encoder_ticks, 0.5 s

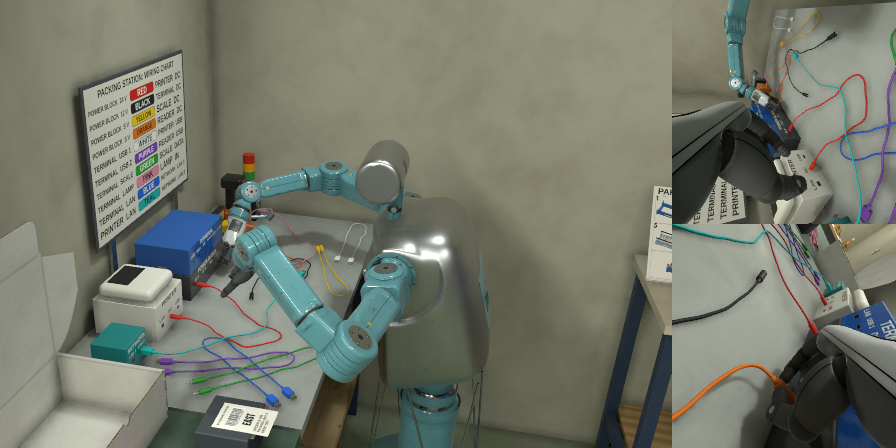R joints 114 35 -102 75 -56 53 113, 653 -137 28, 25 1 -97, -1 100 0, 1, tips 17 34 107, 18 56 109, 7 44 65. L joints 99 87 -48 116 122 -73 -67, 476 332 213, 57 0 -82, -1 100 -1, 17, tips 15 -25 125, 15 -69 126, 6 -43 74. Torso joints 143. Base. Camera -11 1639 974, 17 -90 -40, -98 -20 4
3344,2451,892,2898,1410,2651,3329,1,17,34,107,18,56,109,7,44,65,3171,3040,1506,3364,3431,1213,1287,17,15,-25,125,15,-69,126,6,-43,74,143,0,0,2048

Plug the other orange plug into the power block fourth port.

3338,2445,896,2880,1413,2656,3316,0,17,38,105,19,51,106,7,44,65,3171,3040,1506,3364,3431,1213,1287,17,15,-25,125,15,-69,126,6,-43,74,143,0,0,2048
